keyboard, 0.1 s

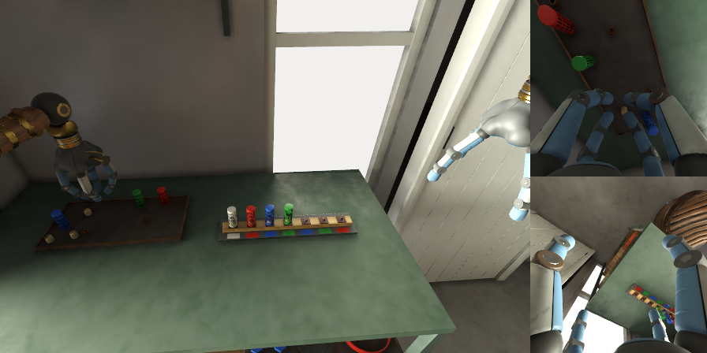R 498 353 457, 0 100 0, -99 0 10, 195, tips 0 -110 179, 109 0 179, 0 109 179, -109 0 179. L -546 544 630, 1 100 0, 44 -1 -90, 35, tips 0 27 178, 27 0 179, 0 -27 179, -27 0 179. Base. Camera 664, 0 61 79, 100 0 0

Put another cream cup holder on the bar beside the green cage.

L> a18 f1 w1
